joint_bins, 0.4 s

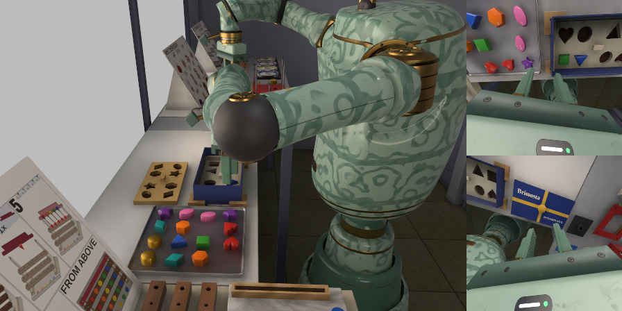R joints 122 66 -103 126 140 -112 66, 380 -282 1072, 0 0 -100, 50 -87 0, 36. L joints 94 37 -94 126 116 -104 105, 370 120 958, 1 -1 -100, -29 -96 1, 40. Torso joints 325. Base. Camera 332 873 1367, 4 -90 -43, -100 -3 -1

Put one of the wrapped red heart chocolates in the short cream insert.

128 128 128 128 128 128 128 83 116 186 138 143 126 123 36 92 128 128 128 128
